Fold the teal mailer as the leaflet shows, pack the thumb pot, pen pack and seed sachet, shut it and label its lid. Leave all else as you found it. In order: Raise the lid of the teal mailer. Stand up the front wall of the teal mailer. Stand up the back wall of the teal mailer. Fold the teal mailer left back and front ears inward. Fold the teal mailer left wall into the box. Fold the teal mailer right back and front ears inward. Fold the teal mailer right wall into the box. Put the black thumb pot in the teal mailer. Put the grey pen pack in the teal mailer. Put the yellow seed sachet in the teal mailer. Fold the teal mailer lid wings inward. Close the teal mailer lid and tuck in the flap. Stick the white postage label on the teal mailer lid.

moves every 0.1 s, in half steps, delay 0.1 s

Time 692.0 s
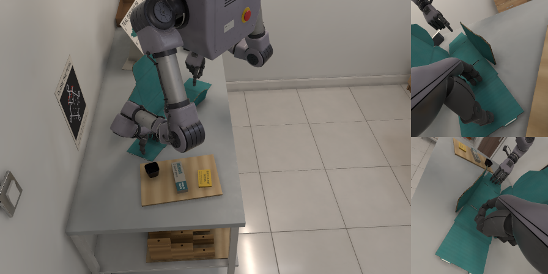C546 R490756601500600502455502411000t533578595i526610622m505540564r489537559l473536554e554703568 L439771503499600501449500414070t515495625i524410625m505409625r485410622l463411609e484691440

R502500504
hold
Rt500497504
Rt499481518i500498501m500501502
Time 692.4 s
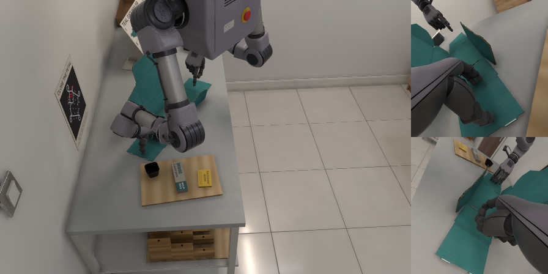C546 R490756601501600502455502411000t533578595i526610622m505540564r489537559l473536554e553703568 L439771503499600501449500414071t516496624i524410625m505410625r485410622l463411609e484691440

Rt492446531i500496502m500502505r500501503l500500501
Rt488430527i499495503m500502507r500501504l500501503
Rt485434512m500503508r500501505l500501504 Lt503502500
Rt489456498m500502505r500502504l500501504
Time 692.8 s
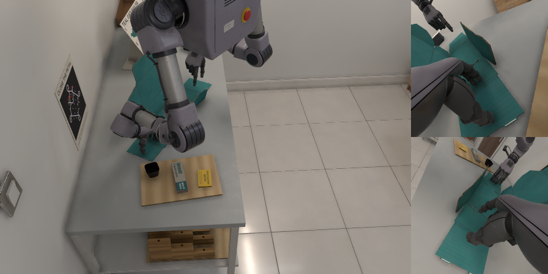C546 R489756601501600502455502411038t524521628i526607624m505542570r489538562l473536556e553703568 L439771503499600501449500414071t516496624i524410625m505410625r485410622l463411609e484691440

Rt493477495r500502503
Rt497489497r500501502
Rt499500500
R504504501t500508501i500496501
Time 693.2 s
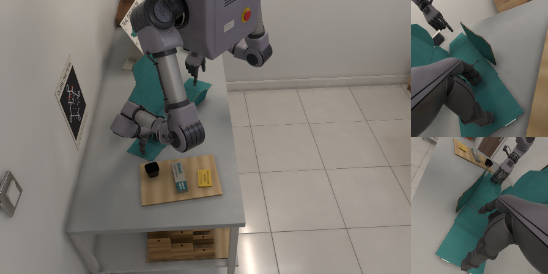C546 R489756601501600502455502411071t515488623i526605625m505543574r489540566l473537559e553703568 L439771503499600501449500414071t516496624i524410625m505410625r485410622l463411609e484691440

R504510501t500512501i499493501
R504516501t500512500i499490500 Lt502502501
R503516503t500504500i499490500
R502514501t500504500i500496500
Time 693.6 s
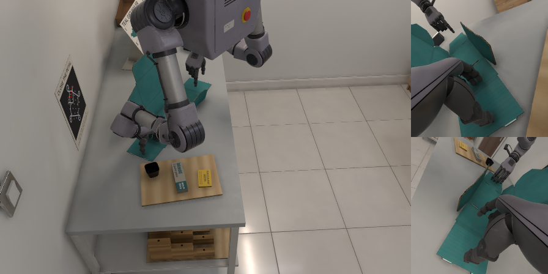C546 R490759601501600502455502411052t515502624i525595626m505543574r489540566l473537559e553703567 L439771503499600501449500414071t516496625i524410625m505410625r485410622l463411609e484691440

R502514501i500496500
R503516503t500506500i500496500
R503518503t500501500i500499500
R504518501i500499500
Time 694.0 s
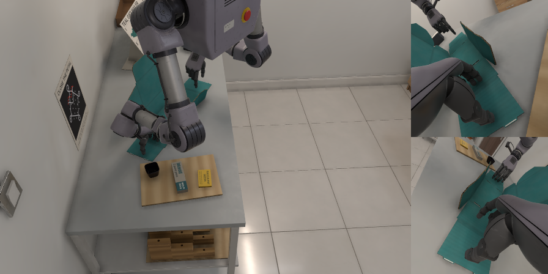C546 R490762601501600502455502411046t515506624i524589626m505543574r489540566l473537559e552703567 L439771503499600500449500414071t515496625i524410625m505410625r485410622l463411609e484691440

R504518501
R503520503 Lt502503499
R503518503
R503520503
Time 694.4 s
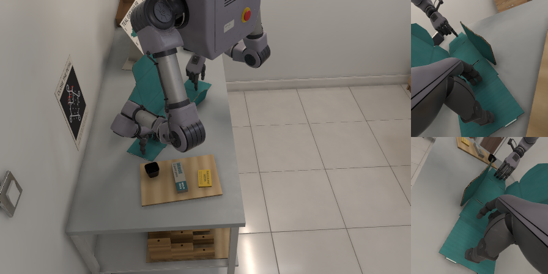C546 R489766601501600502455502411047t515505624i524589626m505543574r489540566l473537559e551704567 L439771503499600501449500414071t515496625i524410625m505410625r485410622l463411609e484691440

R503524503
R503522503
R504518501 Lt501503500m500488503
R504516501
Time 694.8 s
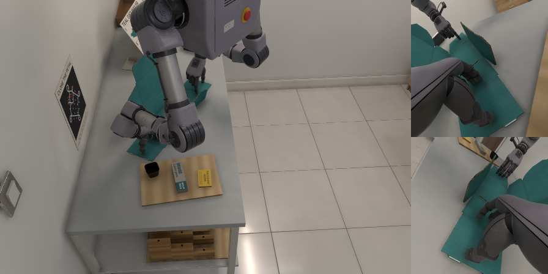C546 R490771601501600501455502411047t515505624i524589625m505543574r489540566l473537559e550704567 L439771503499600501449500414071t515496624i524410625m505410625r485410622l463411609e484691440

R504520501 Lt501502500
R504520501
R503520500t499499500
R503520500503500500500i500499501 Lm500486503
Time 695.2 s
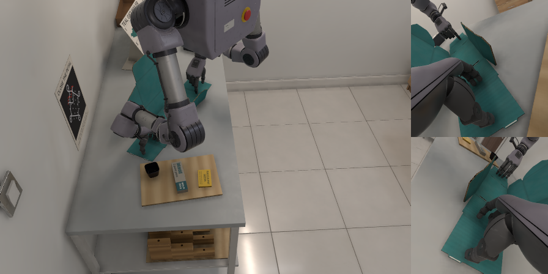C546 R490771601501600500455501411047t516505624i524589625m505543574r489540566l473537559e550704568 L439771503499600501450501414072t515498624i524410625m505411625r485410622l463411609e484691440

Lt501500501
Rt499499500
L503518490493494499500m500485502
Rt498499500 L502500486494488500500t501500500
L502472486494490500500
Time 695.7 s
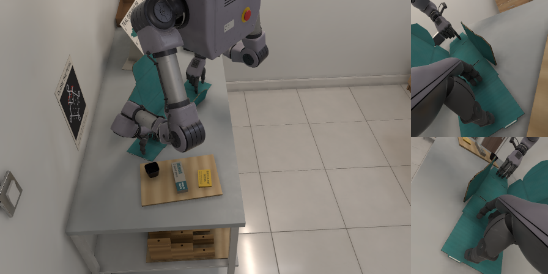C546 R490771601501600500456500410047t516505624i524589626m505543574r489540566l473537559e549704568 L439771503499600501451501413072t515497625i524410625m505410626r485410622l463411609e484690439

L502442494t499499500m500494500
Ri500498501 L500446497497498500500t499499500m500509499
Rt498497500 L500476497m500512499
Lm500510499
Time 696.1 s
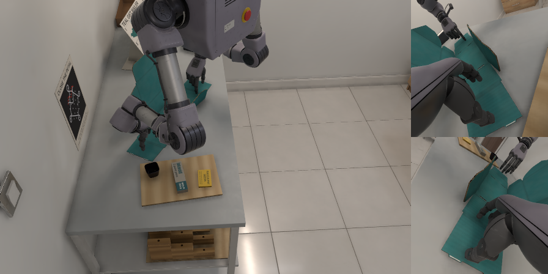C546 R490771601501600500455500411047t516505624i524589626m505543574r489540566l473537559e549704568 L440762501499600499455499411077t515497625i524410625m505399627r485410622l463411609e484686433

Lm500505499
Rt499501500
Rt499507500i499493500m500500499r500500499l500501499
Rt500514500i499487500m500500497r500500497l500500497
Rt500516500i499484500 L498502496
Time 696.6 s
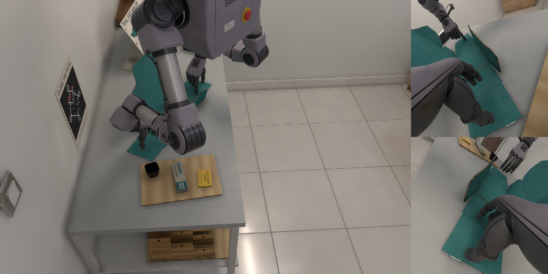C546 R490771601500600500455500411046t516506624i524590626m505543573r489540565l473538559e549704568 L440761501499600499455498411071t515496625i524410625m505410625r485410622l463411609e484686433

Rt500513500i499486500m500500497r500500497l500500498
Rt500509500i499489500m500500497r500500497l500500498 L498500496
Rt500505500i499491500m500500497l500500498 L500500497
Rt500503500i500493500m500500497r500500497l500500498
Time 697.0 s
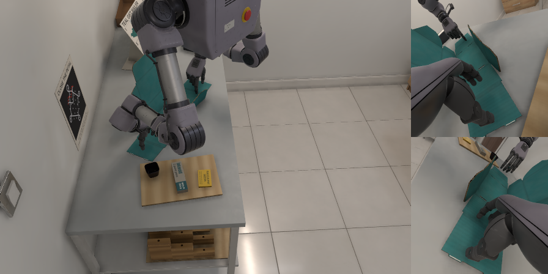C546 R490771601501600500455501411044t515508625i524590626m505543569r489540561l473537556e549704568 L439761501500600499455498411071t515496625i524410625m505410625r485410622l463411609e484686433

Rt500502500i500494500m500500497r500501498l500501498 Lt501499500i500499500
Rm500501498 Lt522487501i501488498m500494501r500498500
Rr500502500l500501499 Lt548462491i503472492m500476499r499489499l499495498
Rm500500501r500501500l500501500 Lt554438474i504460483m500459493r497472495l496484492
Lt530424457i504460476m500447478r496456483l495475485
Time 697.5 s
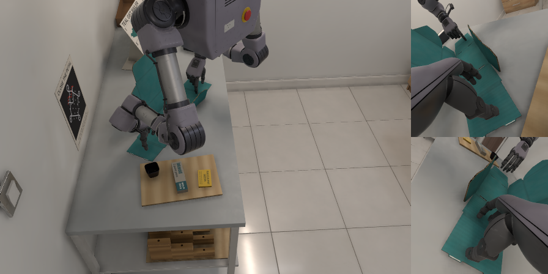C546 R490771601501600501455501410045t515507624i524590625m505544566r488541559l473538553e549704567 L439762501499600499455498411069t538484625i526398623m505402626r485407622l463411609e484686433

Lt495434458i503475481m500465482r496460479l494473481
Lt483460474i501488489r498479486l495479482
Lt484482490i500499499m500494494r499492493l498490490
Lt492498502i499507506m500510508r500500501l499497497
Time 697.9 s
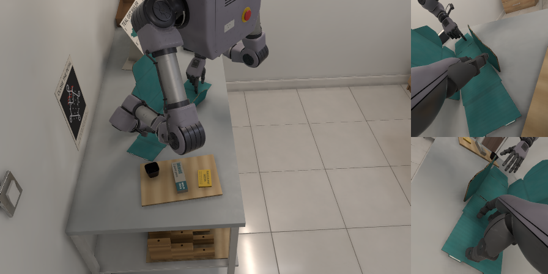C546 R490771601501600501455501410045t515507624i524590625m505544567r488542559l473539554e549704567 L439762501500600499455498411032t564402578i530359600m505352608r480361603l457384592e484686433

Lt493508510i498513512m500562520r503529517l502511508
Lt488516516i498518514m500603492r508583510l511551514
Lt480520515i498521514m500592449r508600468l516579488
Lt482515509r505568440l513566458
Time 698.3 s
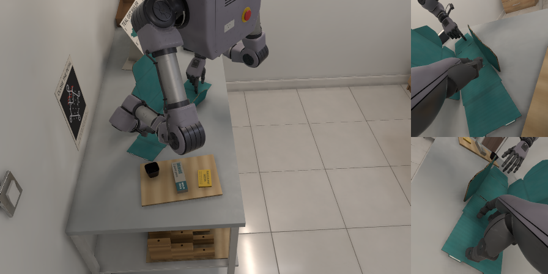C546 R490771601501600501455501410045t515507624i524590625m505544567r488542559l473539554e549704567 L439762501499600499455498411000t553406585i529371610m505413626r484394620l460398601e484686433

Lt487506501i499509505r501523448l506531451
Lt495504501i499506503
Lt497503501m500499494r500499494
Rt500501500r500500501l500500501 L490506494504498498500
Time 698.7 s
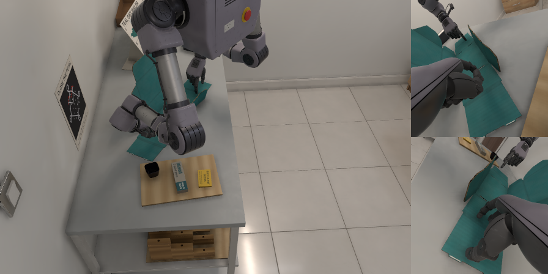C546 R490771601501600501455501410045t515507624i524590625m505544567r488542559l473539554e549704567 L439762501499600499455498411000t534419593i527387620m505461568r489463561l473464557e484686433

Rt499500500i500495501m500500501 L454522480518492491500r500500499l500500499
Rt500499500i500496501m500500502r500499502l500499502 L419536471529486488500
R503520497m500500503r500499502 L403534481529482488500
Rt500499501r500499502l500499502 L407528508525482489500
